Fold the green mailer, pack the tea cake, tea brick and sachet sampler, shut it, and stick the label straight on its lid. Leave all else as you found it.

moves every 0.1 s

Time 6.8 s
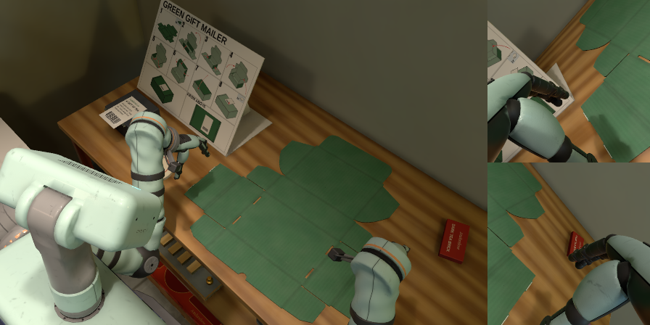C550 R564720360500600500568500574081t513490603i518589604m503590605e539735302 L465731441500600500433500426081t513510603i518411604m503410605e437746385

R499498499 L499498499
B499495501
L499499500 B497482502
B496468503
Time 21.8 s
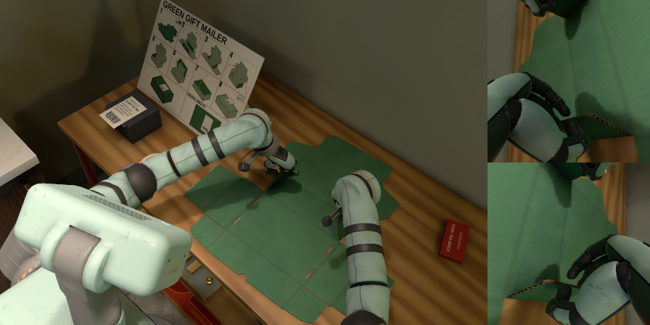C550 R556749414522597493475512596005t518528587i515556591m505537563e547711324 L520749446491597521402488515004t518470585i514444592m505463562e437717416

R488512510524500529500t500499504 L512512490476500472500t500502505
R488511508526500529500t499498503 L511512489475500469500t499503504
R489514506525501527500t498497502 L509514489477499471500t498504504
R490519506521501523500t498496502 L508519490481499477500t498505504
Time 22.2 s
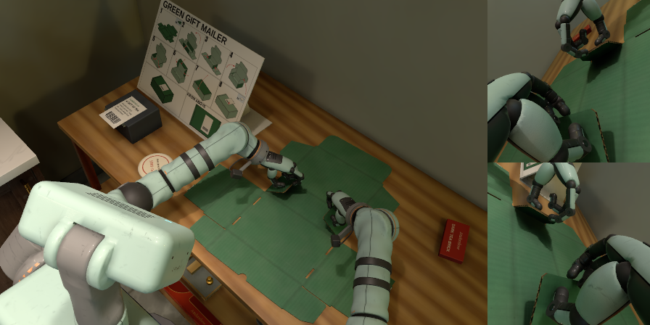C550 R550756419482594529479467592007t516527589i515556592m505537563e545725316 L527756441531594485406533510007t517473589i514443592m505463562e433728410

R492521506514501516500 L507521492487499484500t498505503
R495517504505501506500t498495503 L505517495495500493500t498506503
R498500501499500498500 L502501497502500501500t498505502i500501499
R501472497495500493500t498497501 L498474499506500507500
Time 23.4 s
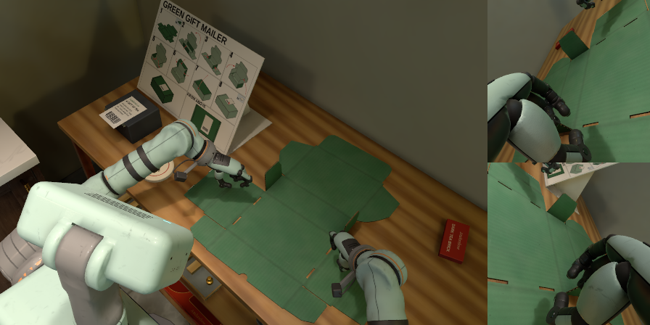C550 R548747382494598521477479595011t514523590i515556591m505537563e556730285 L489748434521598497403521513011t514477590i514444591m505463562e400733410

R482523444497500499500 L448522473501501503500e450511475
R481524446497500499500 L451523473500501502500e454510471
R484523455498499499500 L459523477500500502500
R491522474 L476522486500500502500
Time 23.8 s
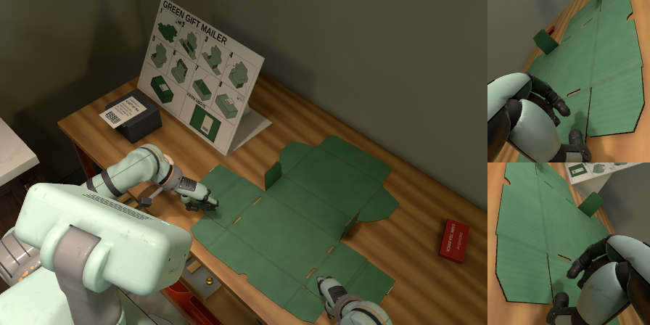C550 R540758361496598519476481595011t514523590i515556591m505537563e551736262 L470758424519598498403519513011t514477590i514444591m505463562e379737399

R497518490 L491517495
R500509497 L498509499
R500501499499500500500
hold
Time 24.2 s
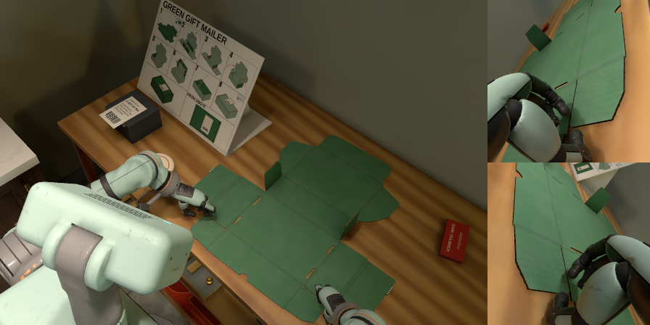C550 R540762360496598517476482595011t514523590i515556591m505537563e549737260 L469762424518598498402518513011t514477590i514444591m505463562e377739396

hold
hold
hold
R500500500
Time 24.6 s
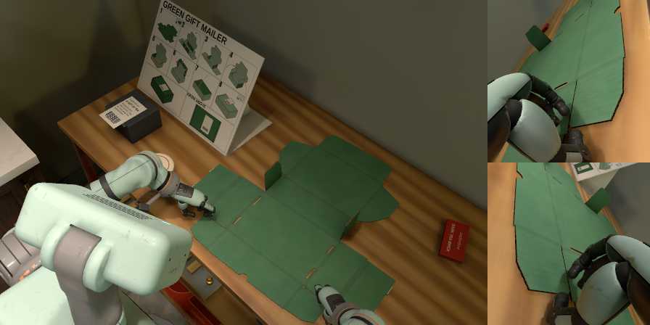C550 R540761360496598517476482595011t514523590i515556591m505537563e549737260 L469762424518598498402518513011t514477590i514444591m505463562e377738396

hold
hold
R501504500 L500504498
R501508501500499500500 L501508496
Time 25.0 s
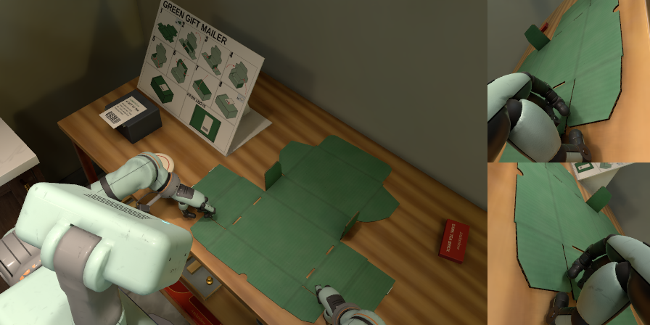C550 R540763361496598517476482595011t514523590i515556591m505537563e549738260 L469763423518598498402518513011t514477590i514444591m505463562e377739395

R497506503 L504506494500499500500
R493501505e495506508 L507502493
R493500505t501500501 L506501494t501501501
R495500503499500499500 L504501496501500501500
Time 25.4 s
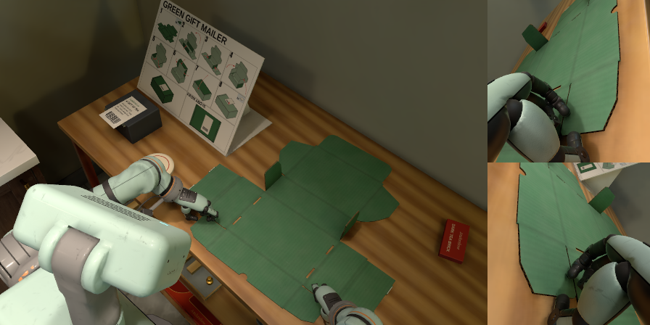C550 R538764362496599517475483595012t512522591i515556591m505537563e547739262 L471764421517599499402517513012t512478590i514444591m505463562e378740395

R495500503495500494500 L505500496505500506500t503499501
R495498504491500490500t504502500 L505499496509500510500t504499501e509497510
R496495504490500489500 L504496496510500511500e510496512
R496491503492500489500t505504498 L504492496509500510500t505497499e510493514
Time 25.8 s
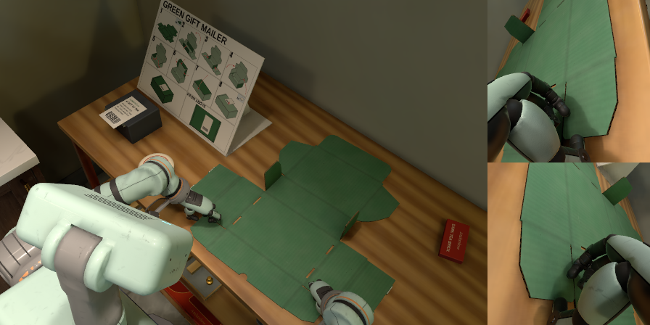C550 R538763363510599504473499596014t512519593i515556591m505537563e551737268 L472763421503599512401501514014t512481593i514444591m505463562e381738399

R495485502494501492500t505505497 L503486496506500507500t506495498e509491514
R493481502496501495500t505506496 L504481494504500505500t505494497
R490479505496500495500t506507496 L508479491504500505500t505493496
R487478509495500494500t506508496 L512478488505500506500t506492496
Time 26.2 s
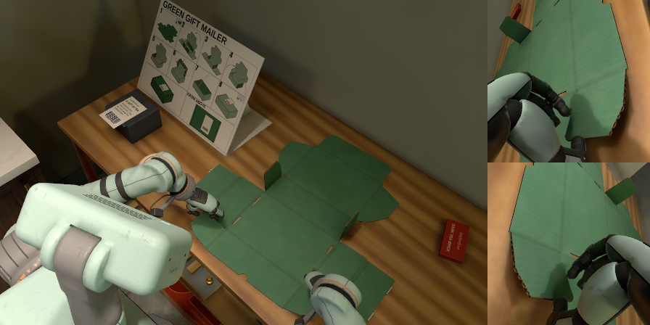C550 R536755364520598496474509596014t512519592i515556591m505537563e555732276 L473755420494598520401491514016t512482593i514444591m505463562e384734405

R483480513492500492500t506508496 L516480485507500509500t506490495
R480485515489500489500t506509495 L519485483509500512500t507489495
R480491516489500487500t507509496 L519491483510499513500t508489495
R482496515491501489500t507508497e492489543 L519496484509499511500t508489495e539493512
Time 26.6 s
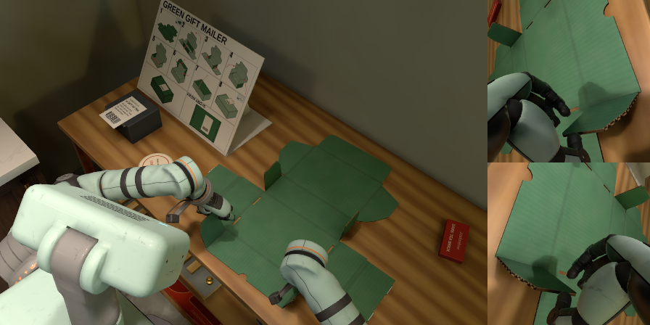C550 R529748370536591482477528593010t514524587i515556591m505537563e558724296 L480748414477591534405472511012t513478588i514444591m505463562e399726415

R483500515501501500500t506507499 L519500484499500499500
R482503515511500513500t505505501 L519504484488500486500
R484507512519500523500t502502503 L516508486481500477500t504496502
R487511510524500528500t500499505 L513511488477500472500t501501504e474540460
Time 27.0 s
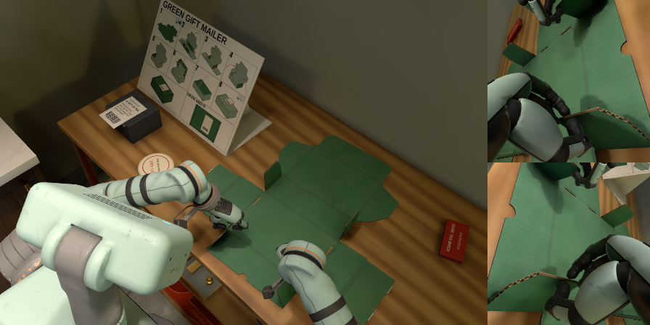C550 R521751377514599499473504596005t519529587i515556591m505537563e552730296 L488750407498599514401496515004t519470586i514444591m505463562e401732411

R488511508526500529500t499497504 L511511488476499470500t500503504e476541452
R488513507526500529500t499496503 L509513489476499470500t499504504e481537449
R490518506522501524500t498496502 L508518491480499474500t499505504e489531452
R492522506516501518500t497496502 L508522494486498481500t498505503
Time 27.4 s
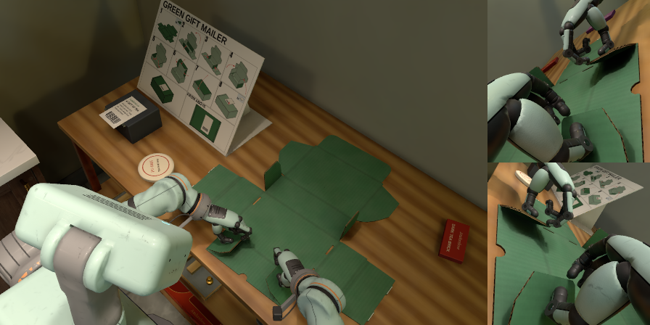C550 R516757382477592532480463591008t517526590i515556591m505537563e540746279 L493757401536592481408538508008t519474590i514444591m505463562e392748391

R495519505508501509500t497496502 L506519496t497505503
R498508502501501500500t497497501 L503508497500500499500t496504502
R501481499496500494500 L499482500505500505500t496503501
R506456498494500492500e522483519 L497457506507500508500t496503501e504481534
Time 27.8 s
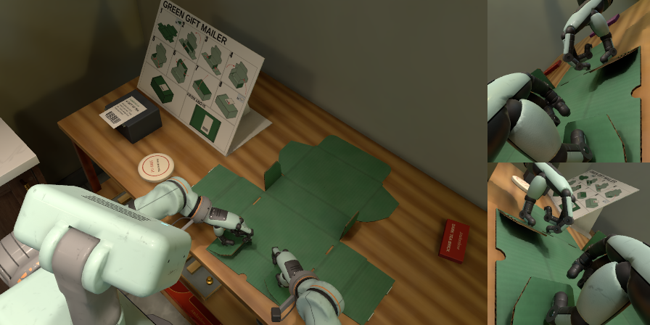C550 R515754382478592532480463591011t514523591i515556591m505537563e538747278 L494754401535592483407537508012t515478592i514444591m505463562e393749389

R520454497494500492500e529475517 L493454519507500508500
R534467495494500493500t500500499e532471509 L490468532506500507500t500499499
R547482495495500494500e530472500 L487483545505500506500
R557495494495500494500e524477494 L485495554505500506500
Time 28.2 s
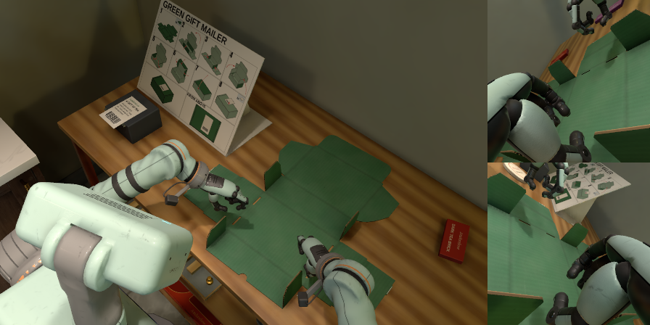C550 R533743380488596524477474594011t514523591i515556591m505537563e551736282 L489743418525596491404526511012t514478591i514444591m505463562e393737405

R559503491496500495500e517483489 L481504556504500505500
R557510487497500496500e512488485 L477510553504500504500
R555517481497500496500e507493483 L473516550504500503500
R553521478498501497500 L470521547503500502500
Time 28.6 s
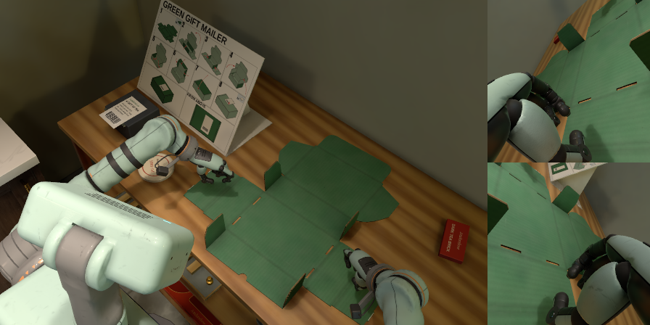C550 R558749373493598519475480595011t514523590i515556591m505537563e557730275 L480749442520598496403520513011t514478591i514444591m505463562e392732410

R549523478498501498500 L469524544502499502500
R544524480498500498500 L472525540502499502500
R528522487499500498500 L483522525
R511518495 L493519509
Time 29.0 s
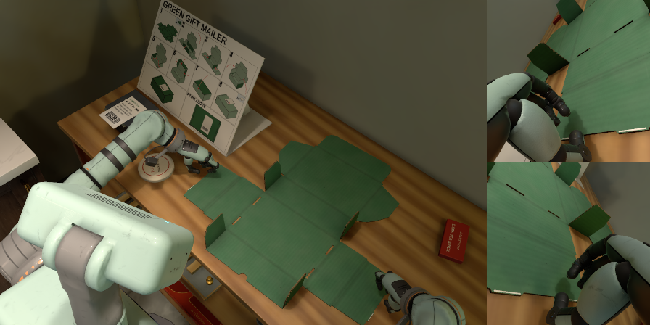C550 R574760366495598517475482595011t514523590i515556591m505537563e557730270 L470760457519598497403519513011t514478591i514444591m505463562e392731410

R502510498 L497510501501500501500
L499502499
hold
hold
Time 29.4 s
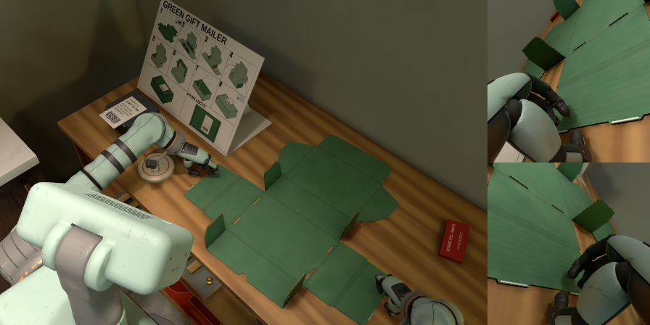C550 R574762366496598517475482595011t514523590i515556591m505537563e556731270 L470761457518598498403518513011t514478591i514444591m505463562e392732410

R499504500 L500504498
R498508501 L500509497
R495506503 L503506495
R492501505 L506502492
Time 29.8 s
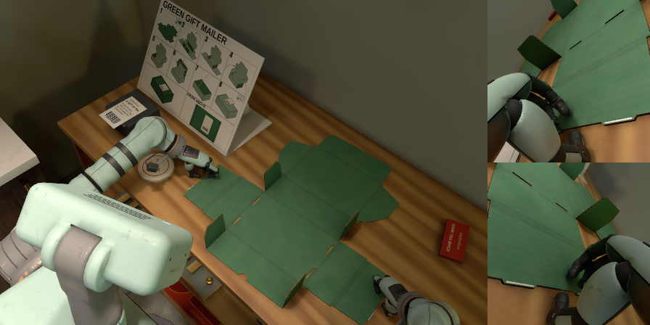C550 R573764367496598517475482595011t514523590i515556591m505537563e555732271 L471764456518598498402518513011t513477590i514444591m505463562e392733409

R493500505 L507502493500499500500
R496500504499500499500t501500501 L505501496501499501500
R496499503495500494500 L505500496504500506500t502499500
R495497504491500489500t502502500 L505499496509500511500t504498500e504498503
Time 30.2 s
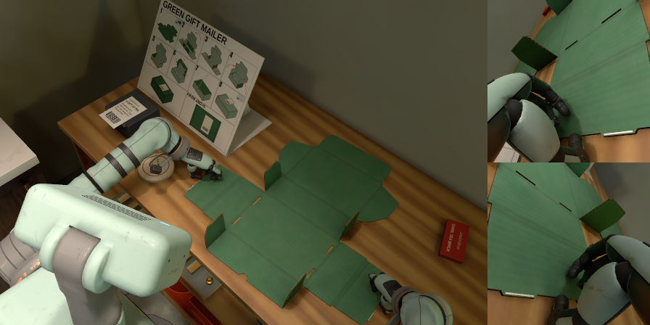C550 R572764368502599511474490596013t512521592i515556591m505537563e556731272 L472764455511599504401510513013t512479591i514444591m505463562e393732409

R495494504490500488500t503502499 L504496496511500512500
R496491503490500488500t504504498 L504491496510500511500t505496499
R495485502493500491500e505491512 L504485495507500508500t505495498i500500501
R494480502496500494500t504506497 L505480494505500506500t505494497
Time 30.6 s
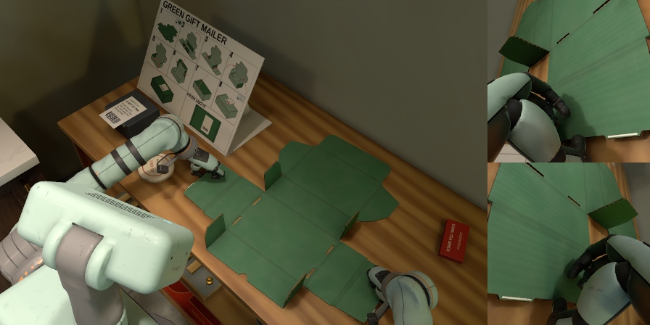C550 R571760368517599499473506596014t512519593i515556591m505537563e559727276 L473760455496598517401494514015t513481593i514444592m505463562e393730411

R490476506495500494500t505507496 L508477491505500506500t505493496
R485475510493500492500 L513476487506500508500t505492496
R480479515488500486500t505508495 L519479483511500514500t505491495
R477484518483500480500 L523484480517500521500e533486515
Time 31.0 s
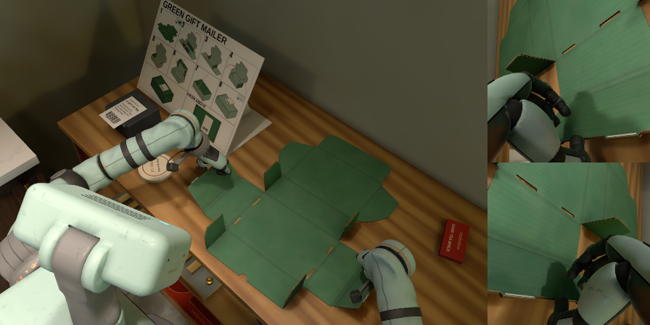C550 R566750372534593484476525594013t512520591i515556591m505537563e563720285 L477750450479592532404475512014t512481591i514444592m505463562e397723417

R475491520480500477500t507509496 L525491479519500524500t507490495
R476497521480501476500 L525497480520500524500t507490496
R479501519481501477500 L523502482519500523500
R484503514485500481500t505506499 L517505486515499517500
